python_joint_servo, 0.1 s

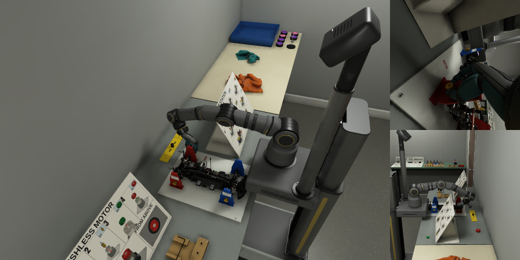R joints -8 73 -21 46 38 107 162, 497 62 50, -3 43 -90, -100 0 3, 5, tips 12 28 103, 17 53 105, 6 38 53. Torso joints 583. Base. Camera 68 870 1066, 32 -66 -68, -92 -39 -6
arm.servo_j([-0.141, 1.274, -0.371, 0.807, 0.657, 1.869, 2.824])
arm.gripper.move(0.005)
arm.move_thumb(0.012, 0.028, 0.103)
arm.move_index(0.017, 0.053, 0.105)
arm.move_middle(0.006, 0.038, 0.053)
torso.move(0.583)
base.move(0.000, 0.000, 0.000)

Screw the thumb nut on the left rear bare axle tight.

arm.servo_j([-0.216, 1.065, -0.396, 1.166, 0.649, 1.588, 2.674])
arm.move_thumb(0.012, 0.027, 0.103)
arm.move_index(0.018, 0.054, 0.105)
arm.move_middle(0.006, 0.037, 0.053)
